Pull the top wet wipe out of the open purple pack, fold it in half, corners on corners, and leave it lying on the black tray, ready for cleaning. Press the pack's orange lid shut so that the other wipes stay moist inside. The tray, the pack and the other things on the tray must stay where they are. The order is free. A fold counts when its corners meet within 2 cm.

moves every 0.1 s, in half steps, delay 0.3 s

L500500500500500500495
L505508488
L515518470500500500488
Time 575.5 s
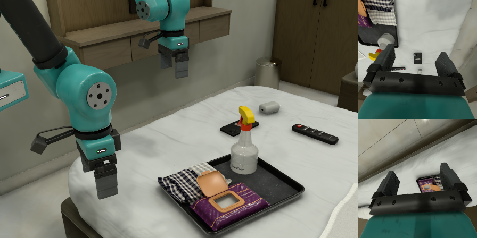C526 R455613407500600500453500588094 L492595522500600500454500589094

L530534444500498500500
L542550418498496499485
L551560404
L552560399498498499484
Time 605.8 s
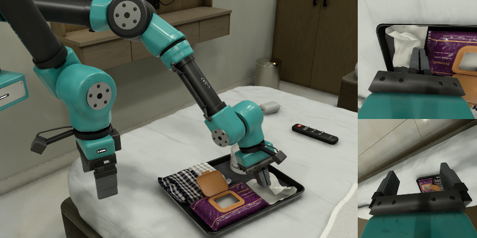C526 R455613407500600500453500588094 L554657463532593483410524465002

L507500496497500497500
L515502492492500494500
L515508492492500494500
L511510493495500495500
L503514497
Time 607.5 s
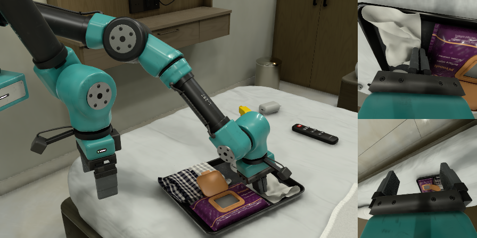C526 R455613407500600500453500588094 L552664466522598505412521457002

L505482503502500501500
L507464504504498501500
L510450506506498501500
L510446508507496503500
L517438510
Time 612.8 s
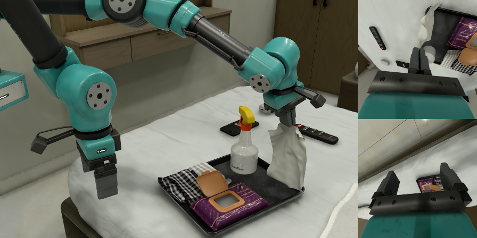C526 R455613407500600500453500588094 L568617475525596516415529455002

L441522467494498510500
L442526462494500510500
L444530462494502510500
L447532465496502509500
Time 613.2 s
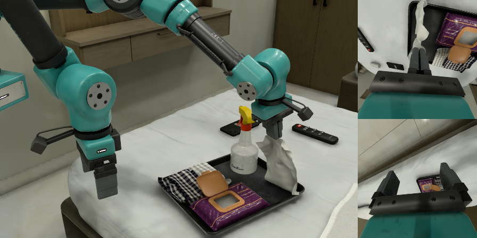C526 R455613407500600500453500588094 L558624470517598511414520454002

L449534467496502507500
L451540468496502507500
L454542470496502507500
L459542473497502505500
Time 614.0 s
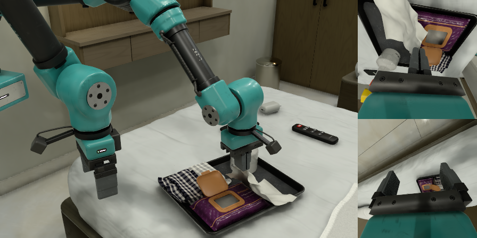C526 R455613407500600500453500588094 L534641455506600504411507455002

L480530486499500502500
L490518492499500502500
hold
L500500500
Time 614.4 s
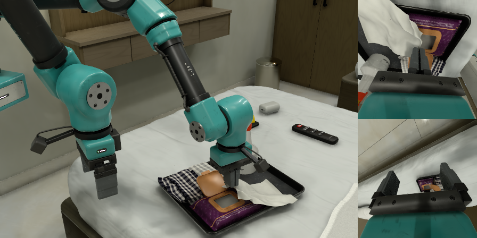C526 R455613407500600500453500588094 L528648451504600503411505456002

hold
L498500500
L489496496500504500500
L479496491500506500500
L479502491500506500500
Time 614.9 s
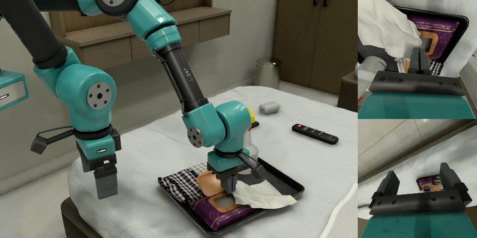C526 R455613407500600500453500588094 L527651450503600502410504456002

L482512492
L486520495500504500500
L491524496
L496522499
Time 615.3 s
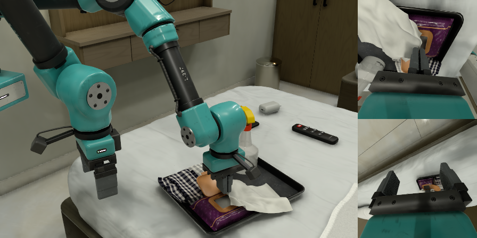C526 R455613407500600500453500588094 L523650448503600502409504459002

L500520500
L500512500
hold
hold
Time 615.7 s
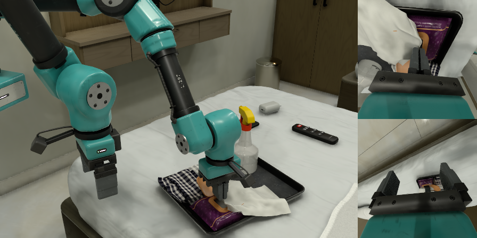C526 R455613407500600500453500588094 L521655448503600502408504460002

L500500500
hold
L500500500500500500520
hold
hold
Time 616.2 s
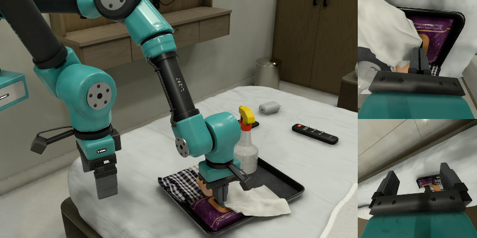C526 R455613407500600500453500588094 L521657448503600502408504460002

hold
L500498500
L500486500499502502500
L502474500
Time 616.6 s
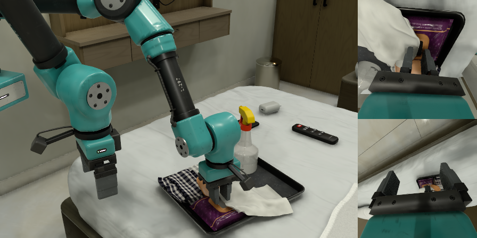C526 R455613407500600500453500588094 L521657448503600502408504460022

L507466503499502502500
L516466507499504502500
L540472513499506502500
L558488519499506502500
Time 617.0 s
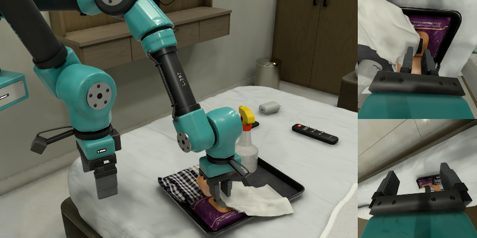C526 R455613407500600500453500588094 L521653448502600501408502461022

L565502522499506502500
L562510520500506502500
L553516516
L542516511500502500500
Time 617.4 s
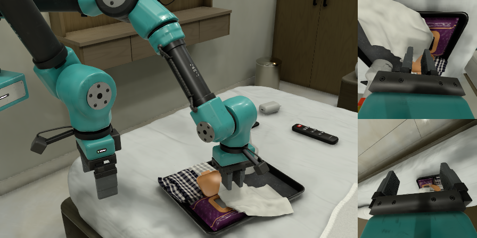C526 R455613407500600500453500588094 L531648451500600500406500465022

L522510507
L507502504
hold
L500500500
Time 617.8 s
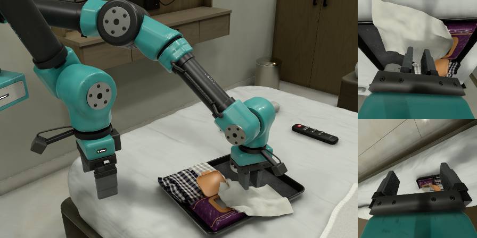C526 R455613407500600500453500588094 L541651454499600500405499468022

hold
L502504500
L502508501
L502512501
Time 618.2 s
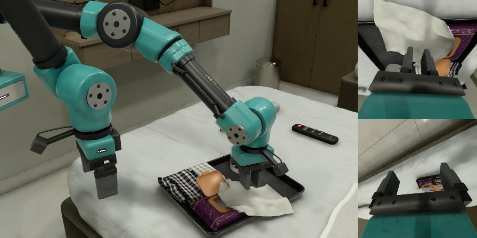C526 R455613407500600500453500588094 L542651454500600500405500468022

L502512501
L502512500
L504510499
L502510500500502498500
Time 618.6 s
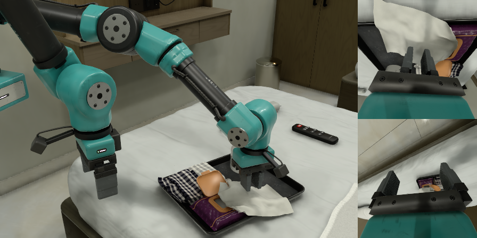C526 R455613407500600500453500588094 L542653454500600500405500468022

L502512501
L502512501500500500500
L500512500
L500510500
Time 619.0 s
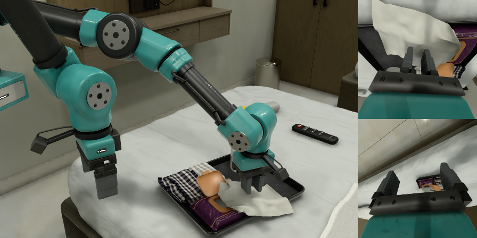C526 R455613407500600500453500588094 L543655454500600500405500468022

L500512500
L500510500
L500510500
L502510500
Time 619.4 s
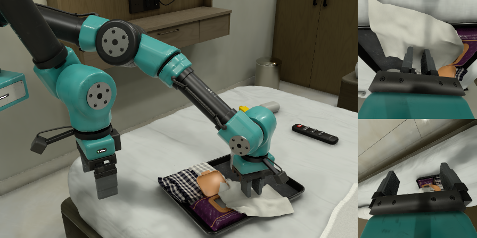C526 R455613407500600500453500588094 L543658455500600500405500468022

L500512500
L500512500
L500500500
hold
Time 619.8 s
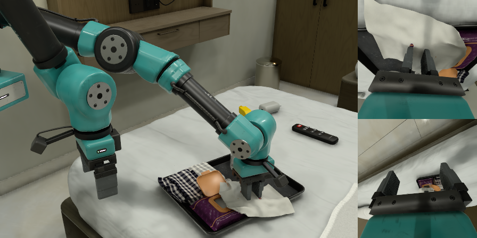C526 R455613407500600500453500588094 L543660454500600500405500468022

hold
hold
hold
hold
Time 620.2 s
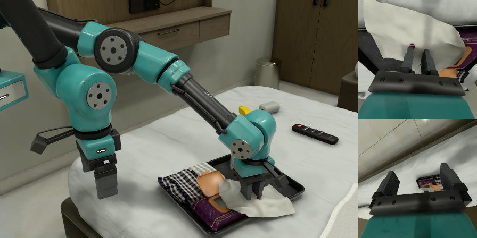C526 R455613407500600500453500588094 L543660454500600500405500468022

hold
L498502500
L498504500
L500506500
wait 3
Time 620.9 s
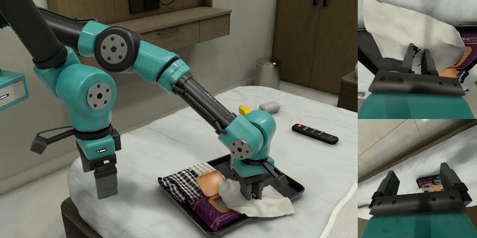C526 R455613407500600500453500588094 L543660455500600500405500468022

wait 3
L498506500500500500492
hold
hold
L498506500500500500494
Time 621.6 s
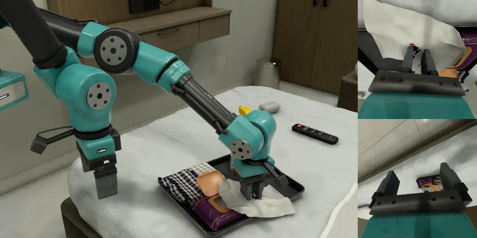C526 R455613407500600500453500588094 L543660454500600500405500468022

hold
L500506500500500500497
hold
L498506500500500500497
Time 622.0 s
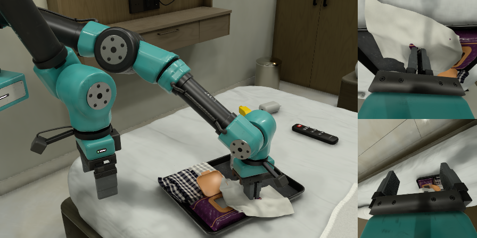C526 R455613407500600500453500588094 L543660454500600500405500468006

hold
hold
hold
hold
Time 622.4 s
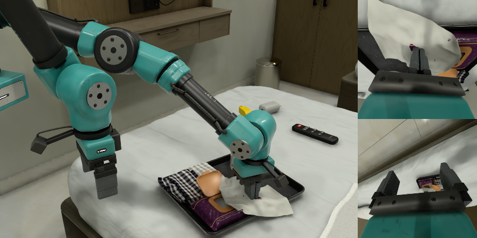C526 R455613407500600500453500588094 L543660455500600500405500468001

L500494502
L503482505
L508470506500498498500
L508462508500496498500
L511456514497496497500
L515454519497496495500
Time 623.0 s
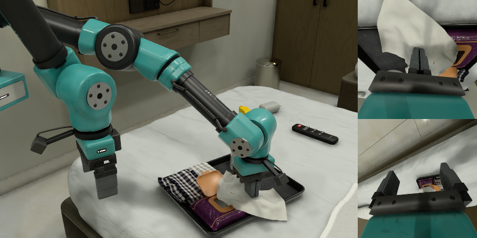C526 R455613407500600500453500588094 L543658455500600500405500468001

L513454522497496495500
L514456523497494495500
L515460529496494493500
L516464533496494493500
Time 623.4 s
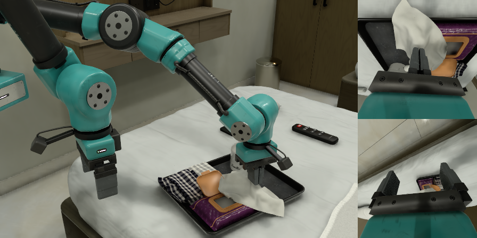C526 R455613407500600500453500588094 L546649458503600499406502465001

L514468534496494493500
L513474528497494495500
L508484515
L503494505
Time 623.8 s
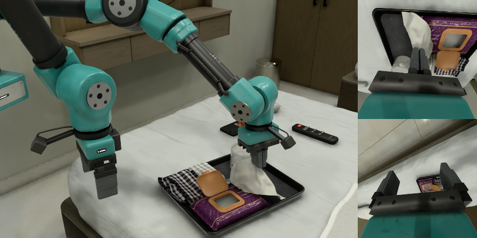C526 R455613407500600500453500588094 L549640464508600496408506461001

hold
hold
hold
hold
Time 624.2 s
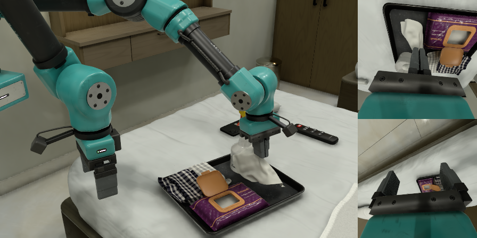C526 R455613407500600500453500588094 L551637468511599495409508459001

hold
hold
hold
hold
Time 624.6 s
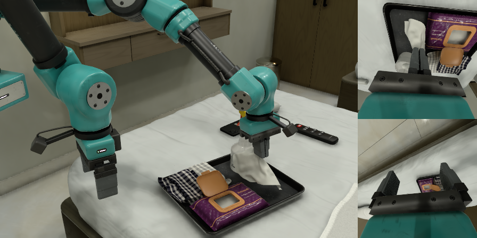C526 R455613407500600500453500588094 L551637468511599495409508459001

hold
hold
hold
hold
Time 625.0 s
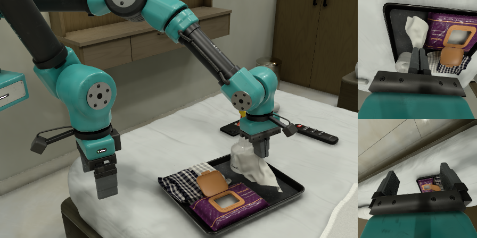C526 R455613407500600500453500588094 L551637468511599495409508459001

hold
hold
hold
hold
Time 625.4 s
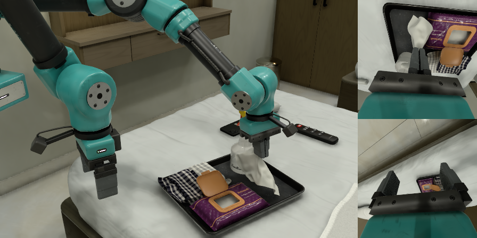C526 R455613407500600500453500588094 L551637468511599495409508459001

hold
hold
hold
hold
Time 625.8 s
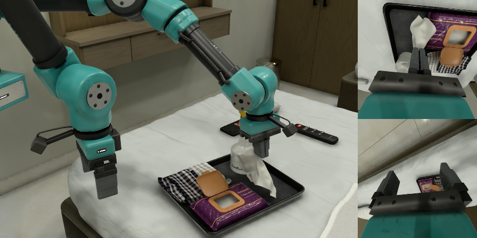C526 R455613407500600500453500588094 L551637468511599495409508459001

hold
hold
hold
L486488493499500502500
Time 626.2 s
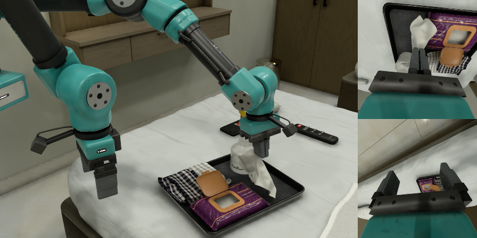C526 R455613407500600500453500588094 L551637468511599495409508459001

L472476486495498505500
L462474478495496505500
L460488477495496505500
L466506479494498501500
L479524489496498499500
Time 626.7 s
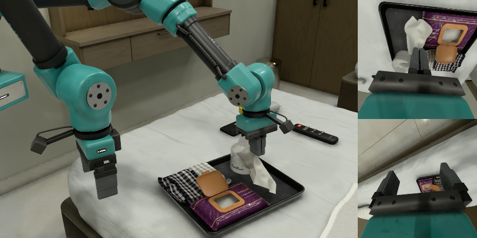C526 R455613407500600500453500588094 L547633466509599493410505457001

L499532502498496499500
L516536515501496496500
L525534519503498493500
L529530518502498491500
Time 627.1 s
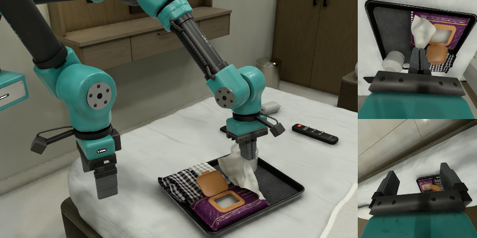C526 R455613407500600500453500588094 L541636462508599490410503455001

L532526521504498491500
L532524521506498490500
L534524521507498488500
L534524521507500488500
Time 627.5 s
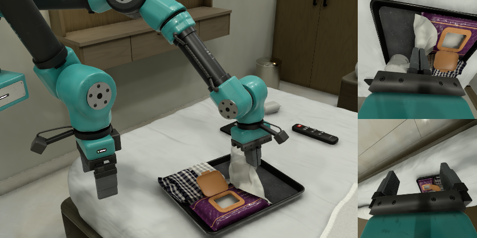C526 R455613407500600500453500588094 L546643467513599491412508454001

L534524521507500488500
L531522519505500488500
L529520518505500488500
L526516516505500488500
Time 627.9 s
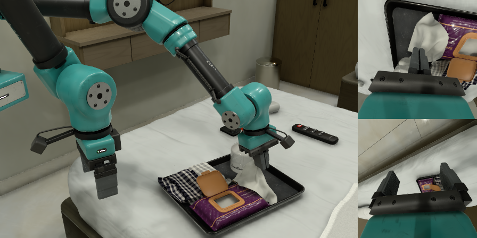C526 R455613407500600500453500588094 L554648471521598497413517454001

L516512508504500493500
hold
hold
hold
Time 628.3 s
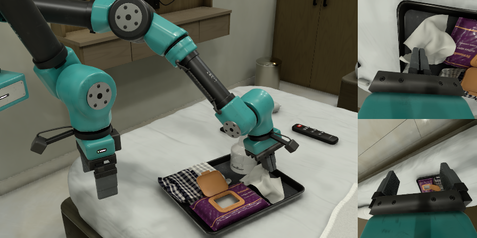C526 R455613407500600500453500588094 L560652475529596501415526455001

hold
L502482501499498504500
L505464503499496506500
L507454503500494508500
L507454503500494508500
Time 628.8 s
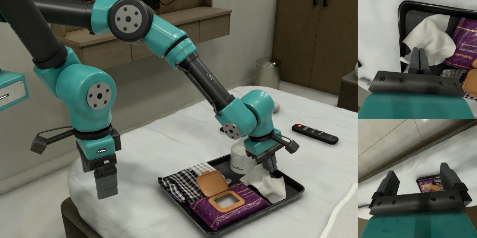C526 R455613407500600500453500588094 L560652475529596501415527455001

L512452505498494509500
L514456507498492509500
L512460507500490508500
L512462507499492506500
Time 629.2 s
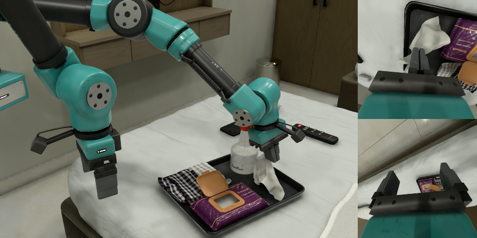C526 R455613407500600500453500588094 L561643476524597502415522451001

L508478506499494504500
hold
L500502500
hold
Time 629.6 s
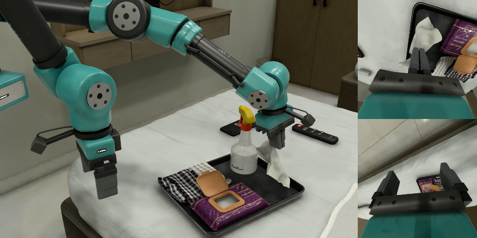C526 R455613407500600500453500588094 L564634477518598502417516446001

hold
hold
hold
hold
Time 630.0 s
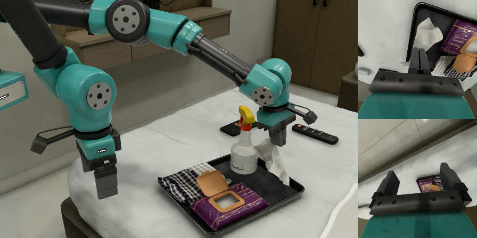C526 R455613407500600500453500588094 L565633478517598502418515445001

hold
hold
hold
hold
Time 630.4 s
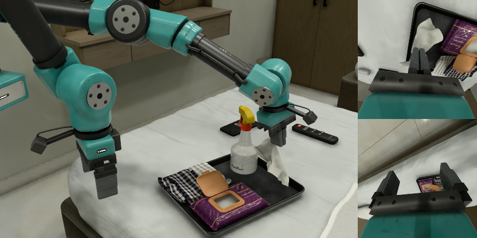C526 R455613407500600500453500588094 L565633478517598502418516445001

hold
hold
hold
hold
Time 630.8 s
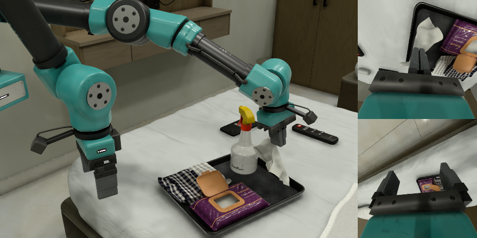C526 R455613407500600500453500588094 L565633478517598502418516445001

hold
hold
hold
L499512496
L496526493502500500500
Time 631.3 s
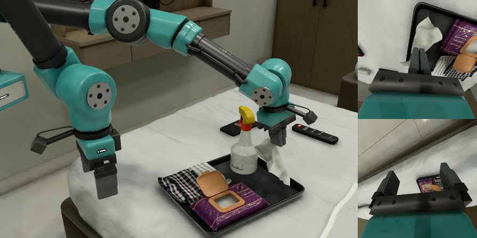C526 R455613407500600500453500588094 L565633478517598502418516445001

L494532491501498498500
L491532490
L487532489498498500500
L482532486496498501500
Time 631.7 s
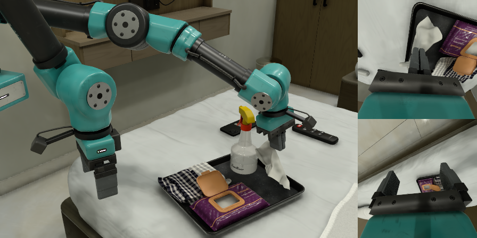C526 R455613407500600500453500588094 L564637476518598503418516445001

L480530486497496503500
L478528487497496503500
L476526487495496503500
L478524487495496503500
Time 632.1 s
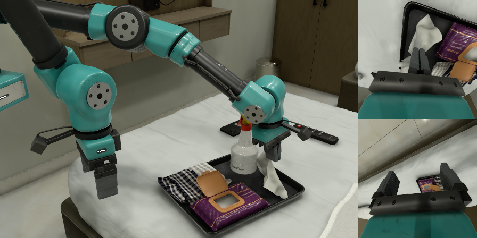C526 R455613407500600500453500588094 L561644474517598501419515443001

L476526487497496503500
L476526485497496503500
L478522487495496503500
L481520488495496503500
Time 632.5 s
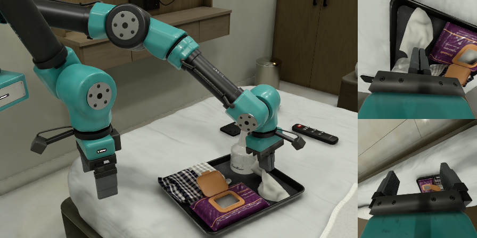C526 R455613407500600500453500588094 L556650471515599499421511440001

L488512495
hold
hold
hold
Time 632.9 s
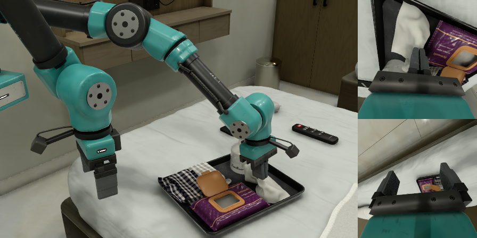C526 R455613407500600500453500588094 L551655468513599496422507437001

L487506499499500504500
L475512498498502509500
L471514499498504511500
L473512500500502510500
L484506500
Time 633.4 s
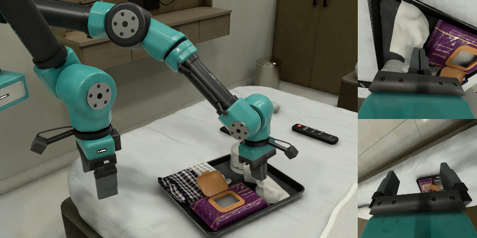C526 R455613407500600500453500588094 L550655468511599496422506437001

hold
L500500500
hold
L500500500500502500515
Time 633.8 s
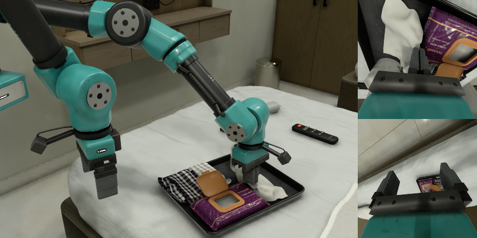C526 R455613407500600500453500588094 L545658468505600495421501439001

hold
hold
hold
L500498500
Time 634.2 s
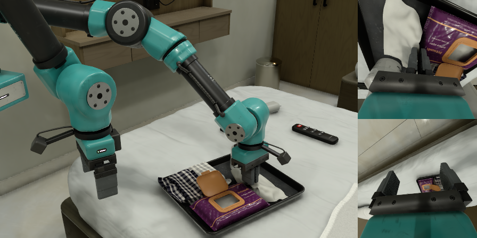C526 R455613407500600500453500588094 L545658468505600495421501439011

L502484501500504500500
L506466501502512500500
L511456502505524497500
L513458501507536496500
L519470504509550494500
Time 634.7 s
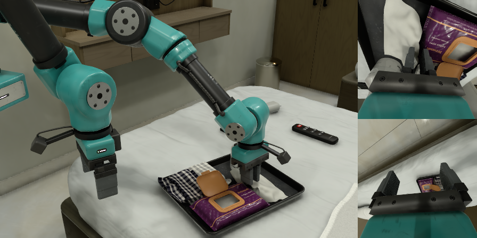C526 R455613407500600500453500588094 L545657468505600495420501440016

L524486507513562493503
L524492507513566493500
L524494507513566493500
L525496509512566491500
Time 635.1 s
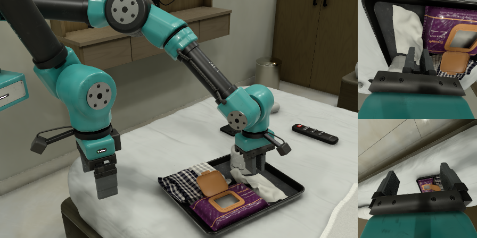C526 R455613407500600500453500588094 L548648468508600499407507465016

L523500509513566493500
L518508508515564494500
L514516509519566493500
L513522511521564493500
